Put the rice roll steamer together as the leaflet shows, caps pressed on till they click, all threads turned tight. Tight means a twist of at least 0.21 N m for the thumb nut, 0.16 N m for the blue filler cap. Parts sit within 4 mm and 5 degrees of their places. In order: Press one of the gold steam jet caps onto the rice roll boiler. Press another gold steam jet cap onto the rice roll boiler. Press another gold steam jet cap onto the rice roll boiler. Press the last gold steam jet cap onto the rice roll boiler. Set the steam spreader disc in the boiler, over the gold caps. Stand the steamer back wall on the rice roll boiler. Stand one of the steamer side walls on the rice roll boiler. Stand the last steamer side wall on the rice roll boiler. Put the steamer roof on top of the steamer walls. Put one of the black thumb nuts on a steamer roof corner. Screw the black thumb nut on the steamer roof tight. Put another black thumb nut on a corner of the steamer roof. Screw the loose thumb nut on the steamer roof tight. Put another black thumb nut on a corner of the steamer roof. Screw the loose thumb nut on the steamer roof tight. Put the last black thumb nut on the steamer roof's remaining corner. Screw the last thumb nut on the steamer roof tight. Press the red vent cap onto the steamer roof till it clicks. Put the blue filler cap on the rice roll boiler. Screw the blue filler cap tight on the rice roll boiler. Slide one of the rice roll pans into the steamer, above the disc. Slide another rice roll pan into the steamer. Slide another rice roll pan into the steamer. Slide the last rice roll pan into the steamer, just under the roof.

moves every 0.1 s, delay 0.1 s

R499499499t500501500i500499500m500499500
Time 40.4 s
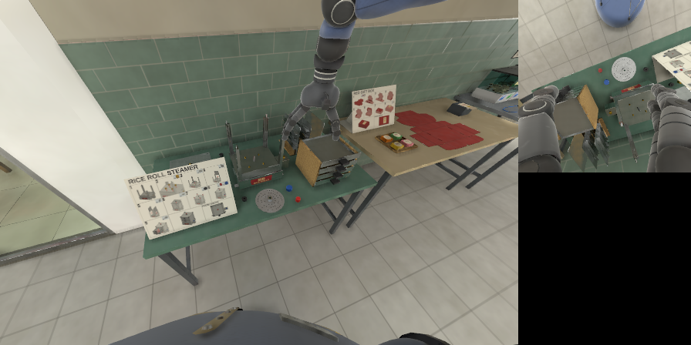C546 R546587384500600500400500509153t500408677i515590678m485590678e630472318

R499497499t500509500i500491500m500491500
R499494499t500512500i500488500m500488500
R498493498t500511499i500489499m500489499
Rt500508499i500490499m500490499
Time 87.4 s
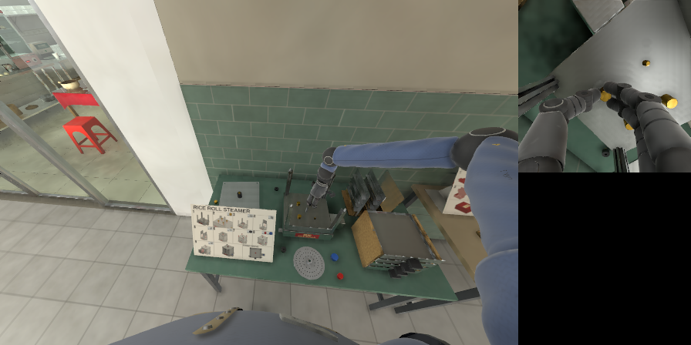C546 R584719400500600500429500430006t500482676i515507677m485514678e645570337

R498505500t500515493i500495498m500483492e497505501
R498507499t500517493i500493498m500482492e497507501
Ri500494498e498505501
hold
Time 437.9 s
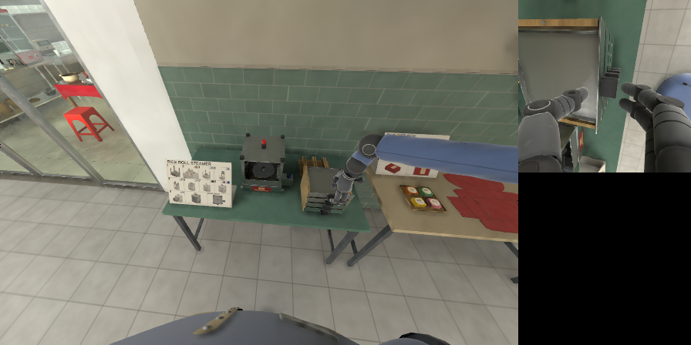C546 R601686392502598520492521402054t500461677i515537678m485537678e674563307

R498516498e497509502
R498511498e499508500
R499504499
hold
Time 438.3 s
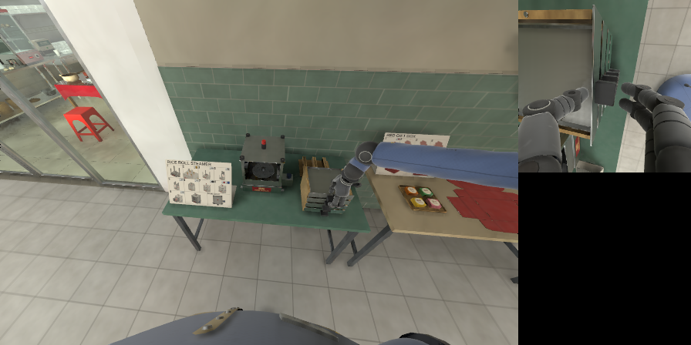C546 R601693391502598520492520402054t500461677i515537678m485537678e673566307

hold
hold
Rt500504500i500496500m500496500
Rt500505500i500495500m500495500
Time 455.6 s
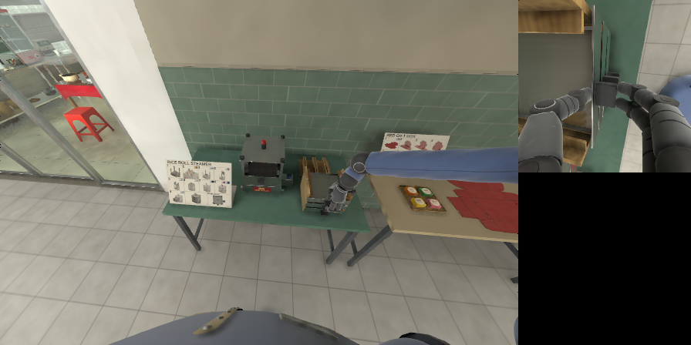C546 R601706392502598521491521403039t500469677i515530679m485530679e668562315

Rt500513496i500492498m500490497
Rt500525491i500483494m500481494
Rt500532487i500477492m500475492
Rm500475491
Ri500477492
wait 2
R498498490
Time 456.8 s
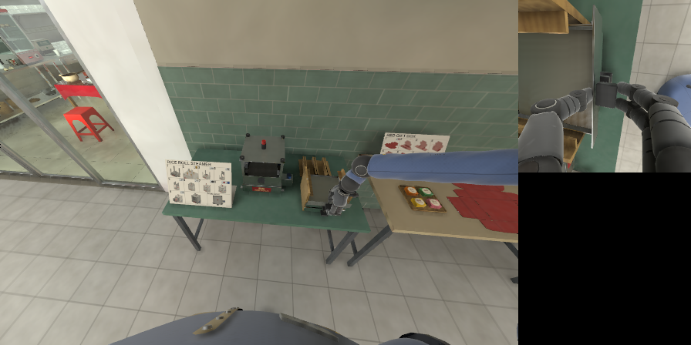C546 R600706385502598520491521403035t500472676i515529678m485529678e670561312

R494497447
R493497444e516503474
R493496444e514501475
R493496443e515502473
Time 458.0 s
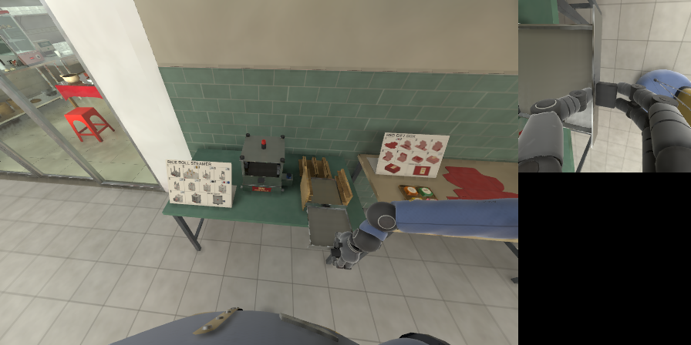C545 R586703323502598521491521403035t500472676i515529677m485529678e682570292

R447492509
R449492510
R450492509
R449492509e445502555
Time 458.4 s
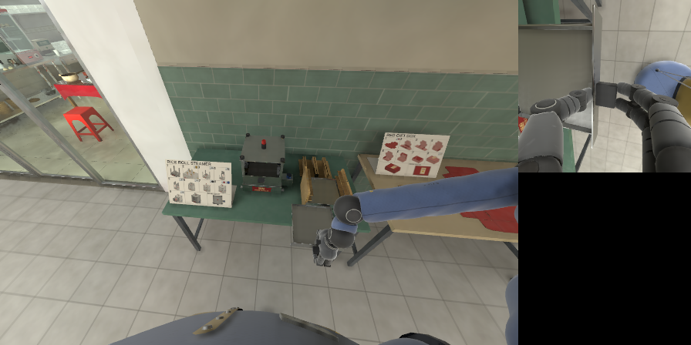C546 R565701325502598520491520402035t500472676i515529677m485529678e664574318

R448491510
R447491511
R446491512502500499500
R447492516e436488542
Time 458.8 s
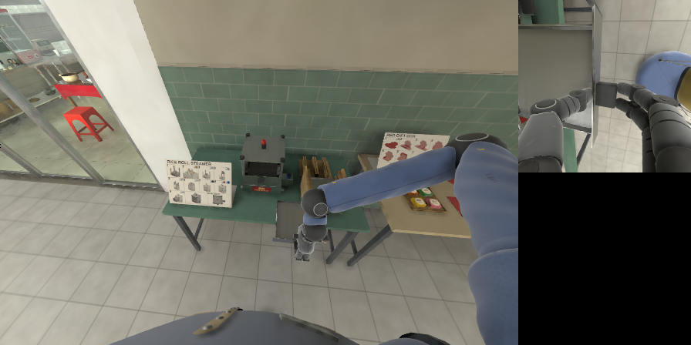C546 R544698330502598520491520402035t500472676i515529677m485529678e639575341

R449492523e439474538
R454492531502500500500e452478526
R460493537e468489515
R465493541502500500500e476494510
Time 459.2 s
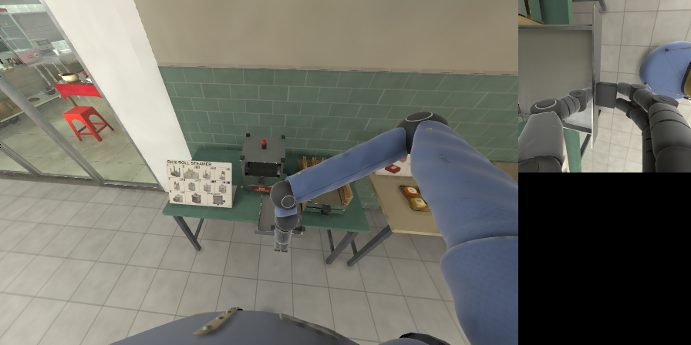C546 R523696340502598521491521403035t500472676i515529677m485529678e613568357

R466493544e477494509
R467494543e479496508
R468494539e479497507
R473494533e482496506
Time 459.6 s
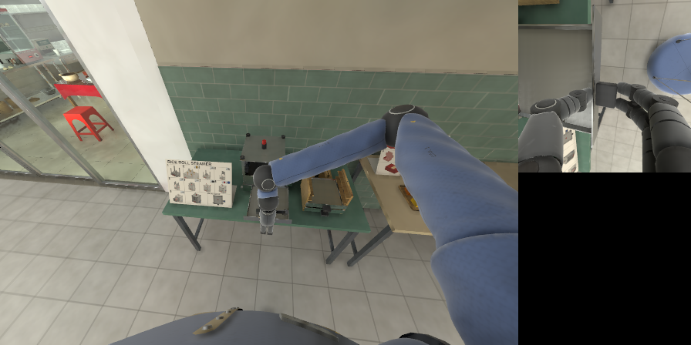C546 R509694358503598521491521403035t500472676i515529677m485529678e602566361

R478495526e487496505
R484496519
R490497511
R495497505
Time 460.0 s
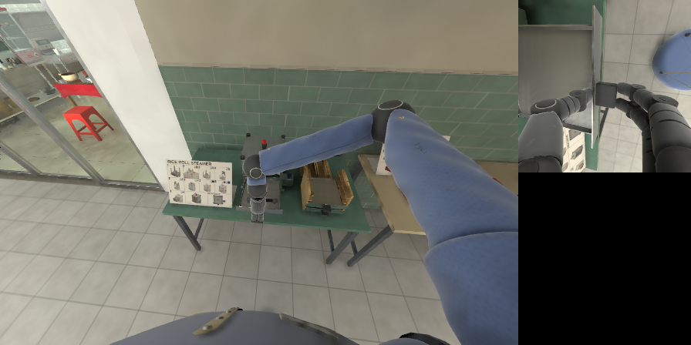C546 R500693370503598521491521403035t500472676i515529677m485529678e595564363

R497497502
hold
R499498499502500500500
R499498498
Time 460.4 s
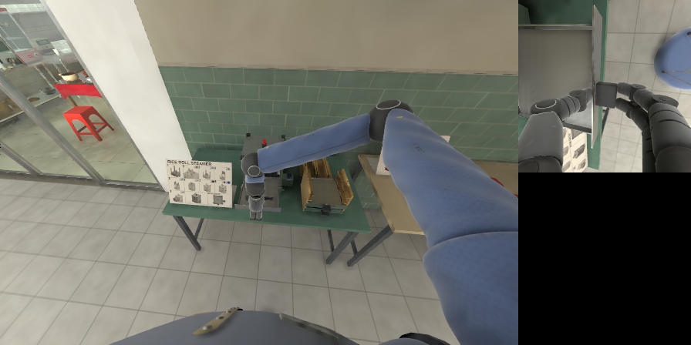C546 R498692372502598521491521403035t500472676i515529677m485529678e594564363

hold
hold
R500497504502500500500
R501497509
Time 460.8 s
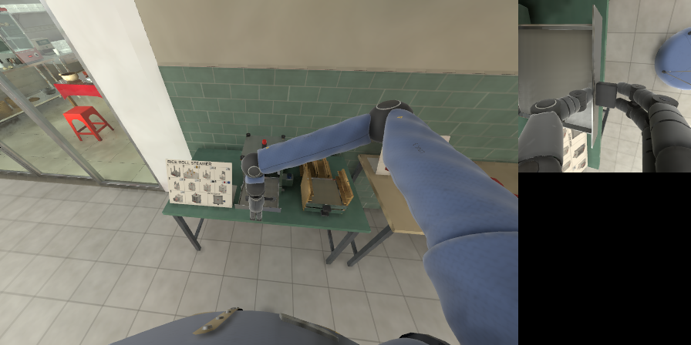C546 R498693371502598522491522403035t500472676i515529677m485529678e594564363

R502496514502500501500
R502496515
R502496513
R500497508502500500500
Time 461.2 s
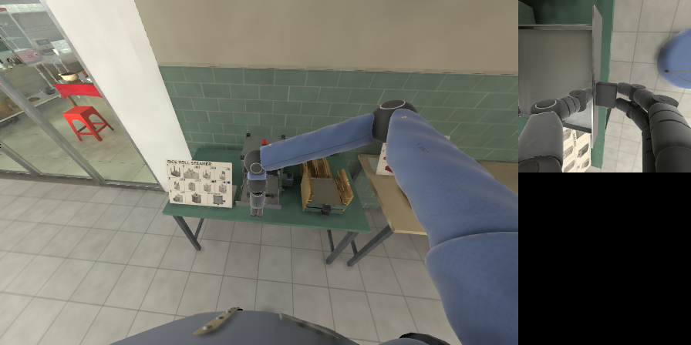C546 R500692377501597522490522403035t500472676i515529677m485529678e596564363

R499498504
hold
hold
hold
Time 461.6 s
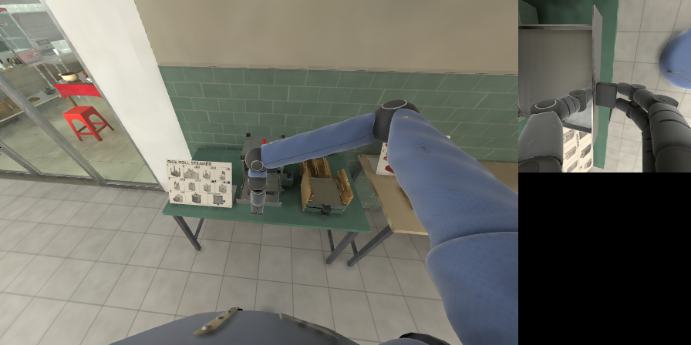C546 R500692379501597523490523403035t500472676i515529677m485529678e597564363

R499498506
R500498514
R501498522
R502498527e501496500
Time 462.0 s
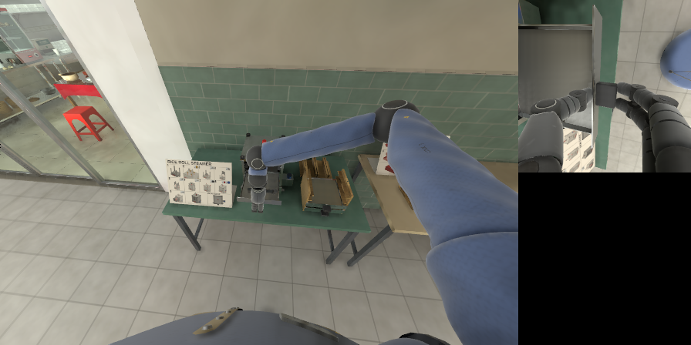C546 R500692383501597523490523403035t500472676i515529677m485529678e597564363

R502498534
R502498539
R503498543
R503500544
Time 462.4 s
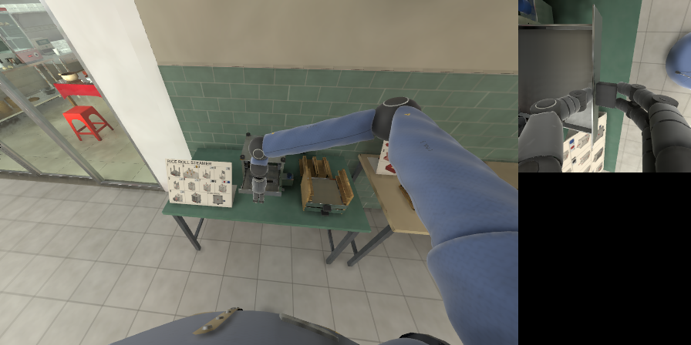C546 R502692399501598522490522403035t500472676i515529677m485529678e597562363

R504500543
R503499539e491501502
R503499533e492499502
R501498526
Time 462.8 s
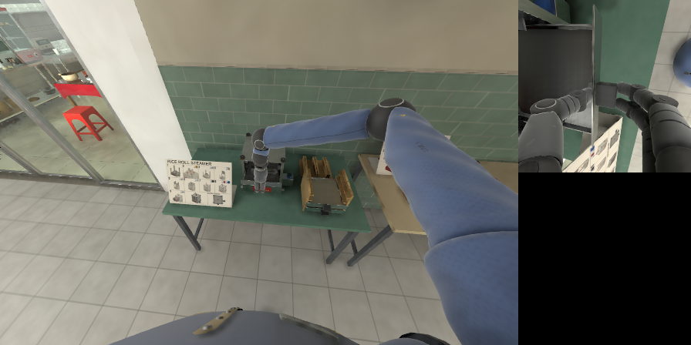C546 R503693416501598522490522403035t500472676i515529677m485529678e594563363

R501499519
R500498514
R500498507
Ri500476492m500476493
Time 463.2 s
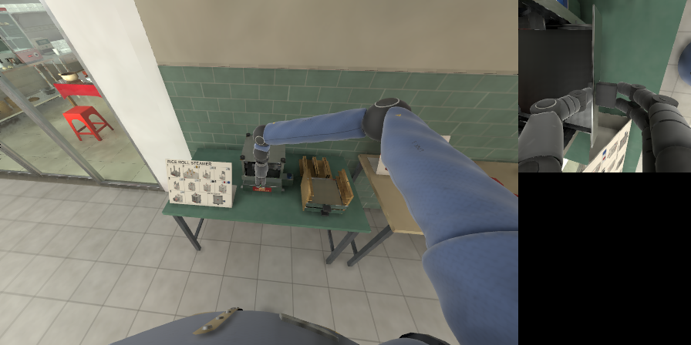C546 R504694424501597522490522403035t500471676i515529677m485529678e592563364

hold
hold
R499501500500500500500t500516495i500488497m500488497
R499504501501500500500t500499500i500499500m500499500
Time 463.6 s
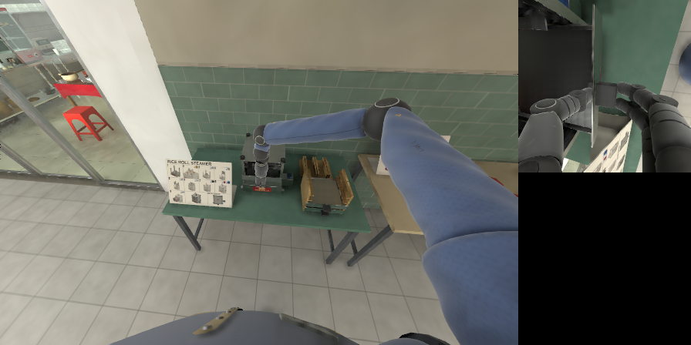C546 R504694424501597522490522403035t500471676i515529677m485529678e592563364

R499505502503500499500t500499500i500501500m500501500
R499504501506500498500t500498500i500503500m500503500
R499500499511500498500t500497500i500504500m500504500
R499497497517500498500t500495500i500504500m500504500
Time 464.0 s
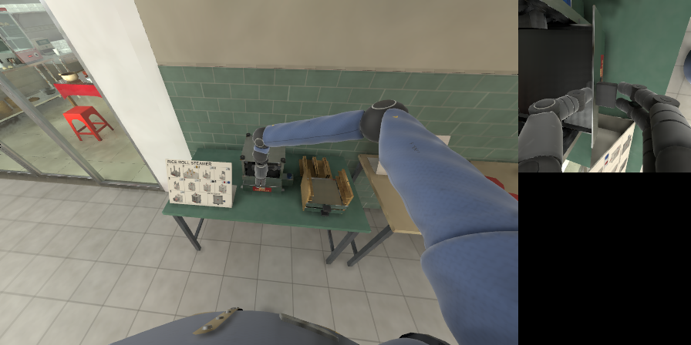C546 R504696426503596527491527404041t500469677i515531678m485531678e591564364

R499494498520500498500i500504500m500503500
R499493501520500498500
R498492504520500498500e498499501
R499494505520500498500
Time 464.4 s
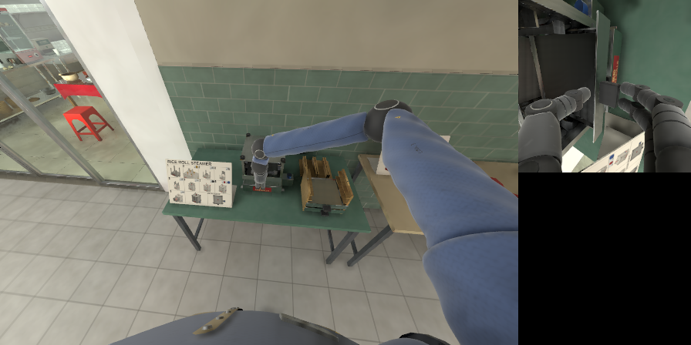C546 R504693427505585552492552415049t500464677i515536678m485535678e593564364

R499494505520500498500
R499495506520500498500
R499496506520500498500m500499499
R499497504519500498500
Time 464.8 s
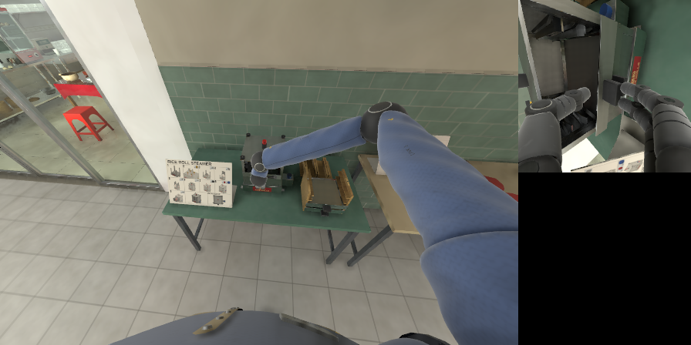C546 R504691430507567574494574433050t500464677i515536678m485536678e591566364

R499498503512500499500e489502502
R499499504505500499500
Ri500499500
hold
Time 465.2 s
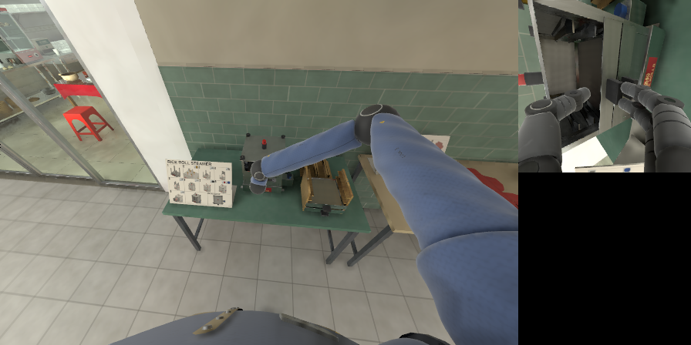C546 R504690432508556582495583444050t500464677i515537678m485536677e587568365

Rm500499501
Rm500498501
R499499500t500497500i500501501m500501501
R499499496498500500500i500501500m500502500
R498498490495500501500i500502500
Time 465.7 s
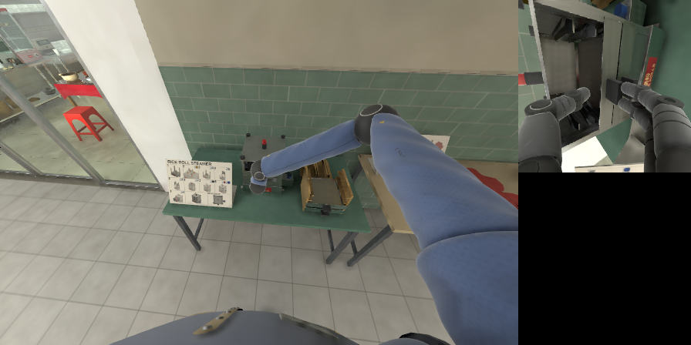C546 R504690432508556582495583444052t500462677i515537678m485536678e587568365

R498497483491500501500i500501500
R500495478488500501500i500499500
R509494475487500501500i500499500
R520494474487500501500
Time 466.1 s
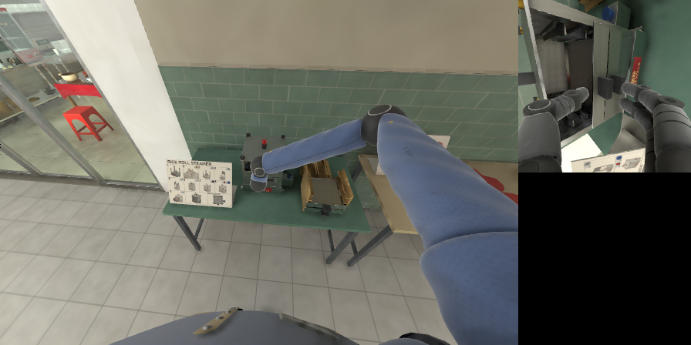C546 R505690425506567574494574433055t500461677i515538678m485538678e592567363

R534495477488500501500
R545495480489501500500e547486486
R550495482490501501500e550483482
R549495482491500501500
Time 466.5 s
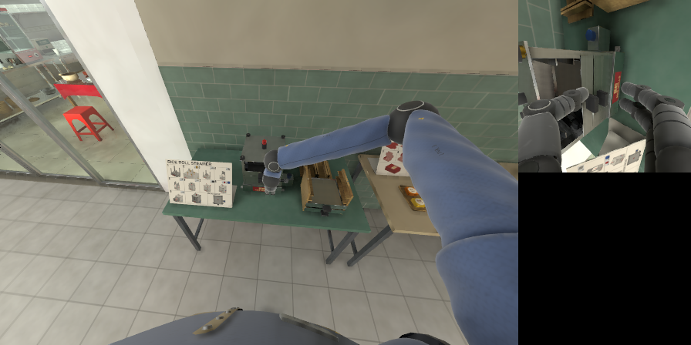C546 R520688416506578562492563422055t500461677i515538678m485538678e607563359

R550496481491500500500
R549495482491500500500
R549496483491500501500e549487473
R549496482491500501500
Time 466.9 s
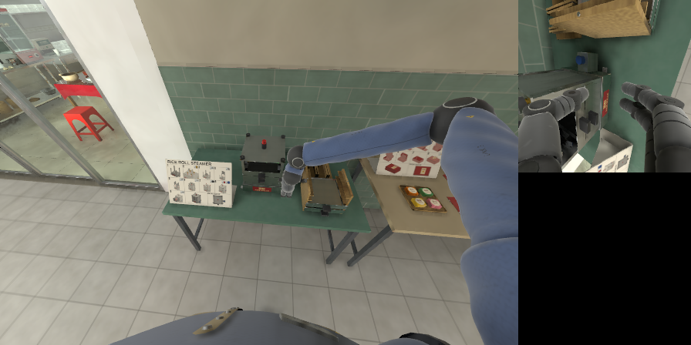C546 R541687408505585552492553415055t500461677i515538678m485538678e627557350

R549495483491500501500
R549496482490500501500
R549495482490500501500e540490468
R549496483491500500500e535489468
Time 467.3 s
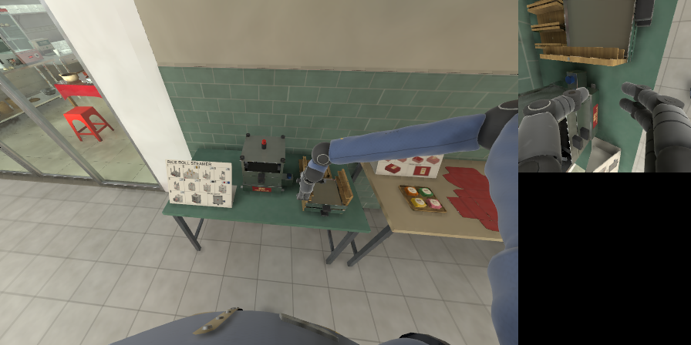C546 R562686401504591541491541409055t500461677i515538678m485538678e646553338

R548500484491500500500e532495470
R548507485491500501500e530500471
R545517488492500501500
R541524492494500500500
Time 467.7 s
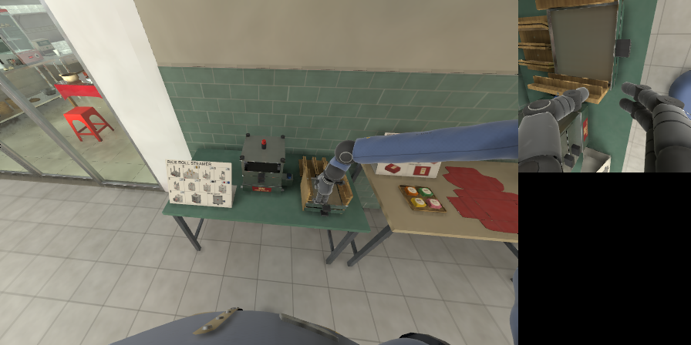C546 R582688395502596529491529405055t500461677i515538678m485538678e660549325

R534530494495500500500
R528531496497500500500
R521526497498500500500e506512494
R516521497498500500500
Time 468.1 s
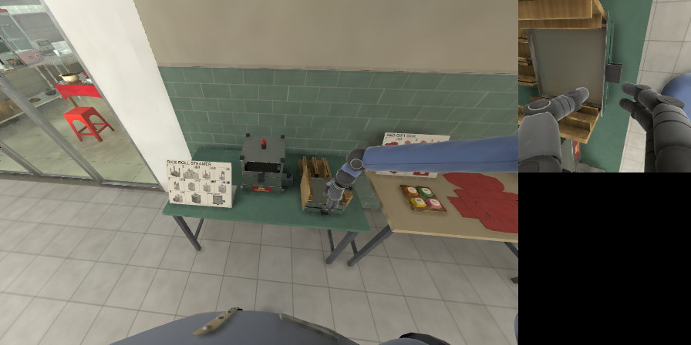C546 R596701392502597523491523403055t500461677i515538678m485538678e665555318

R511513498
R507508499
R503503499
R500500499
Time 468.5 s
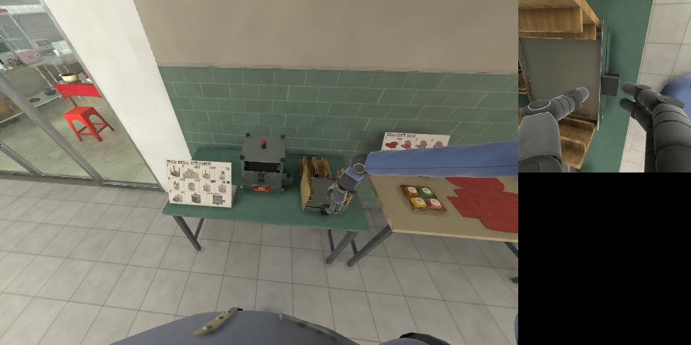C546 R601707392502598521491521403055t500461677i515538678m485538678e666557317

hold
hold
R499507499500499500500e500514498
R500515499500498500500e502523495
R501521498e500524497
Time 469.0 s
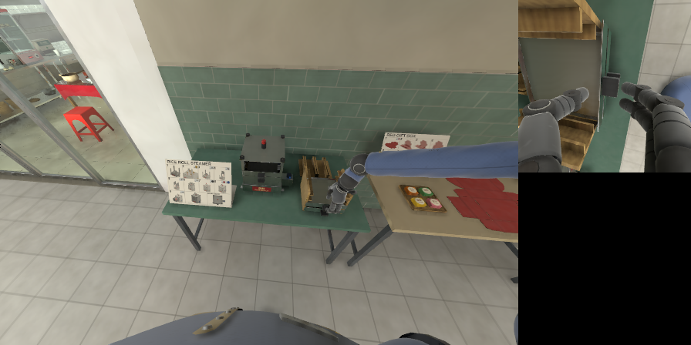C546 R601708392502598521492521403055t500461677i515538678m485538678e667559317

R499519499
R498516499500500500500
R498509500
R499504499
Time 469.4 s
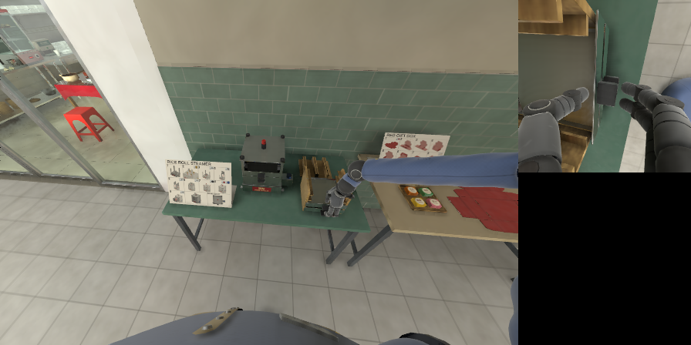C546 R601717392502598521493521402055t500461677i515538678m485538678e666567317

hold
hold
hold
Rt500505500i500496500m500496500
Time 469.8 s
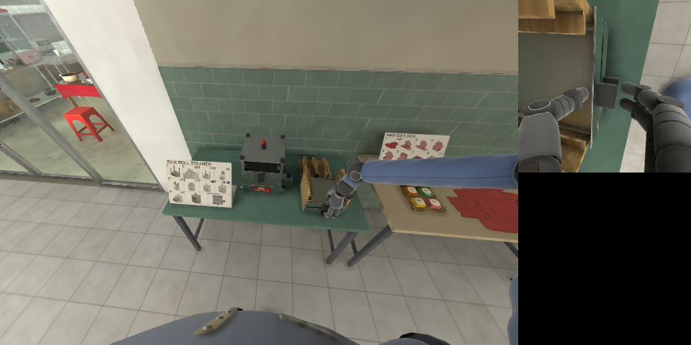C546 R602719392501598521493521402055t500461677i515538678m485538678e666568317

Rt500506500i500495500m500495500
Rt500506500i500495500m500495500
Rt500506500i500495500m500495500
Rt500506500i500495500m500495500
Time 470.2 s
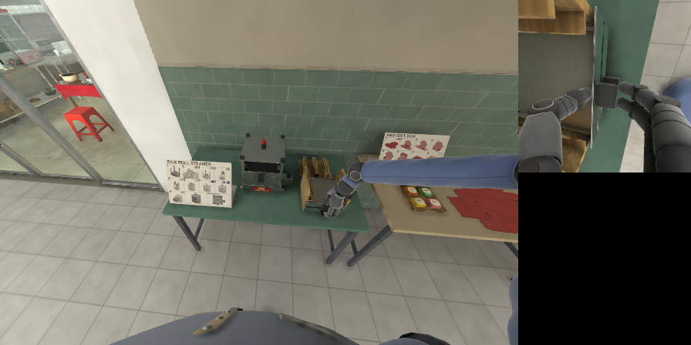C546 R602719392502598521493521402044t500467677i515533678m485533678e666568317

Rt500506500i500495500m500495500
Rt500501500i500499500m500495500
Rt500512496i500491498m500492498
Rt500523491i500482494m500484495
Rt500532486i500475492m500477492
Ri500476492
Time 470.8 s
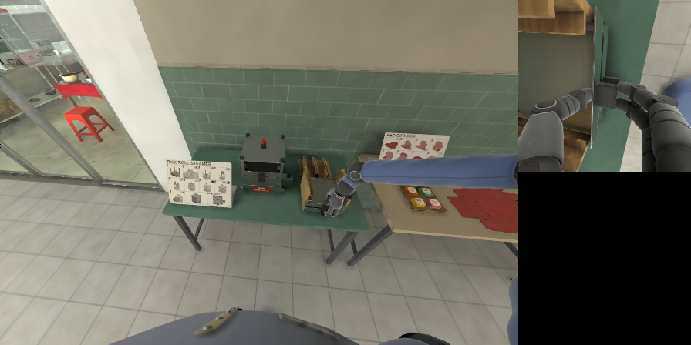C546 R602719392501598521493521402035t500471677i515529678m485529678e666568317

Rt500531487i500476492m500477492
hold
hold
R498498490
R497498481
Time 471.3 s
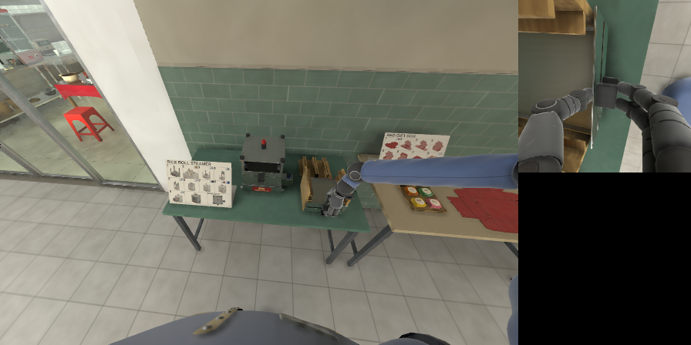C546 R602719392501598520493520402035t500472676i515529678m485529678e666568317

R496498470
R496497463
R496497454e516500478
R495497449e518500475
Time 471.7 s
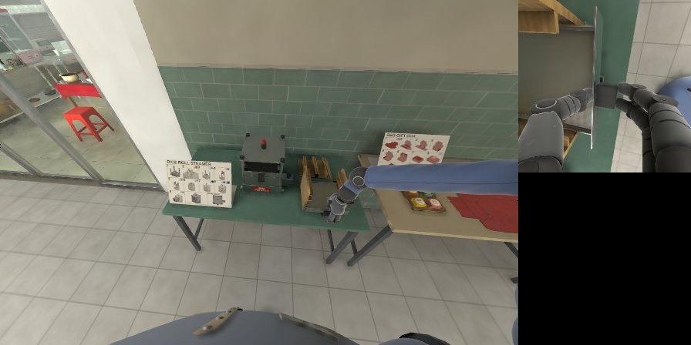C546 R601719381502598520493520402035t500472676i515529678m485529678e670568311

R495497446e517501474
R494497444e519510467
R494496445e521515461
R495497444e519513462
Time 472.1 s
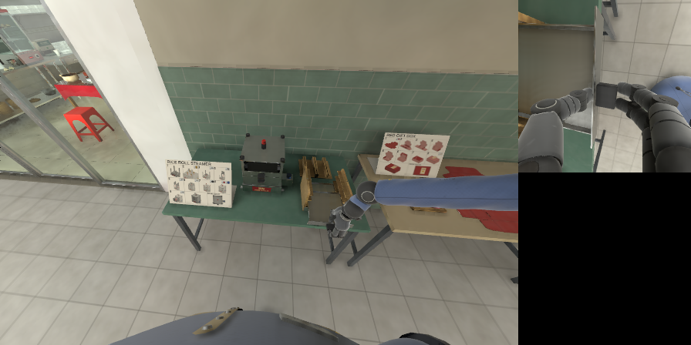C546 R599718359502598521493521402035t500472676i515529678m485529678e677569301

R495496444e516505467
R493495445e514504469
R489494447e512504473
R482492451e506505483
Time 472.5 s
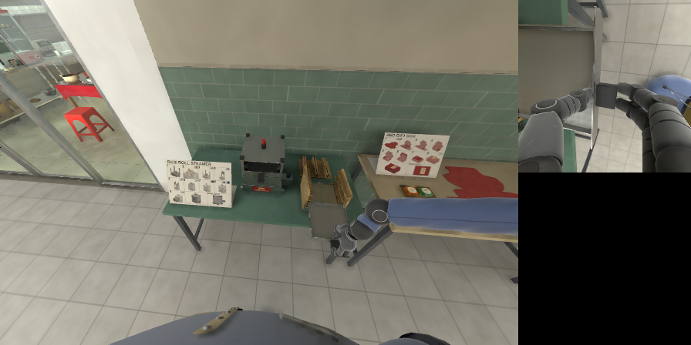C545 R597717336502598520493520402035t500472676i515529678m485529678e683573288

R468487469e495505509
R455483486e481506536
R448481501e469505555
R447481508
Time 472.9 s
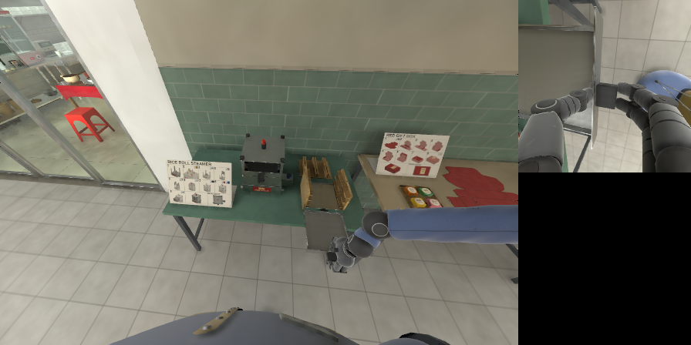C545 R585713323501598521493521402035t500472676i515529678m485529678e680575294

R447480511501501499500
R448480510
R448480509e446497561
R448480509e443494557
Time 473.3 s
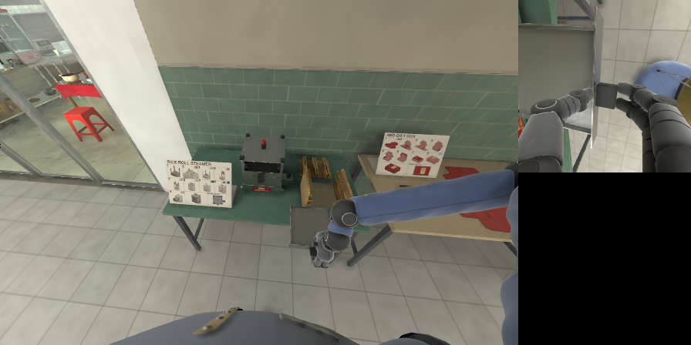C546 R564706326501598521492521402035t500472676i515529678m485529678e662577320

R447480510e440493553
R448481511e440492546
R449481512e441489541
R450480515e443483536
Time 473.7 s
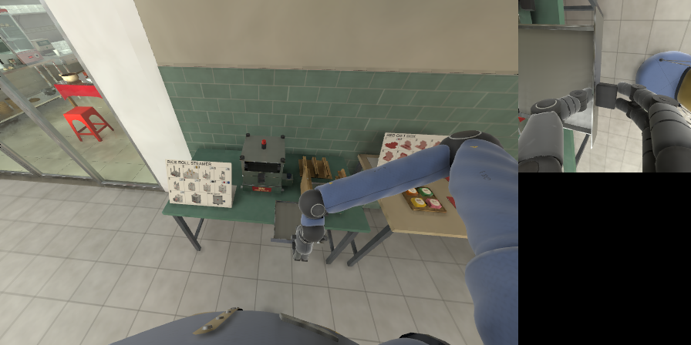C546 R542698330502598520492520402035t500472676i515529678m485529678e636574343

R453482522502501500500e448478530
R457483530e453469525
R462485536e464472517
R465485540e474481510
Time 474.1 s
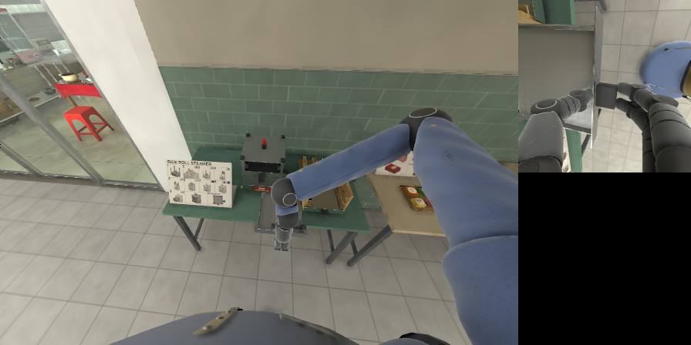C546 R523692339502598521491521403035t500472676i515529678m485529678e613564357

R468486541
R468486541502500500500
R470487539
R472488534e481490507
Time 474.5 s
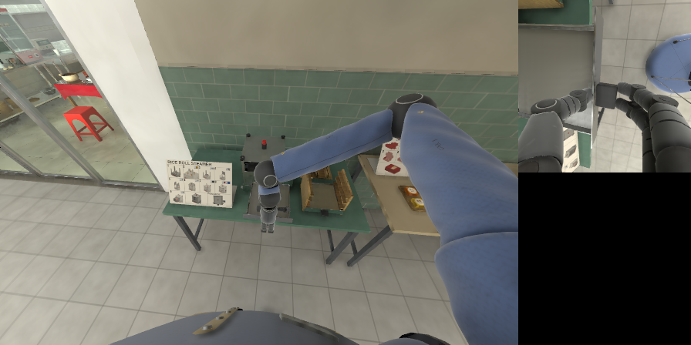C546 R509687357502598521491521403035t500472676i515529678m485529678e602558361

R478490527
R483492520
R489493513
R493495507
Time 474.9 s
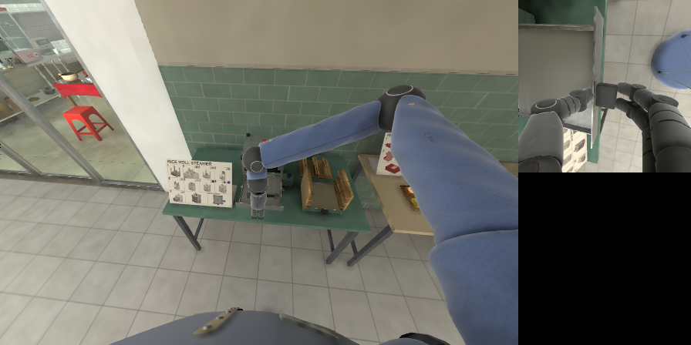C546 R500683369502598521491521403035t500472676i515529678m485529678e595554363

R496497502
hold
R499498499502500500500
hold
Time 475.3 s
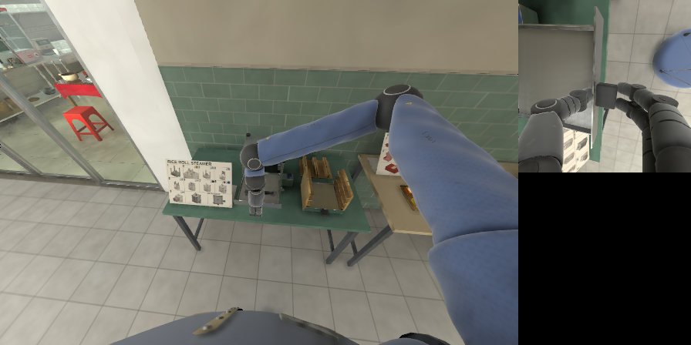C546 R498682371502598521491521403035t500472676i515529678m485529678e594554364

hold
R500497504502500500500
R502497510502499501500
R504497514502499501500
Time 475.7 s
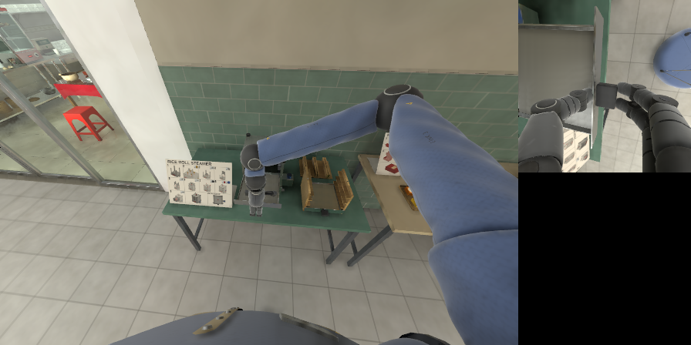C546 R499682372502598522491522403035t500472676i515529678m485529678e594554364

R504497515502499501500
R502497513
R500497509
R499497504
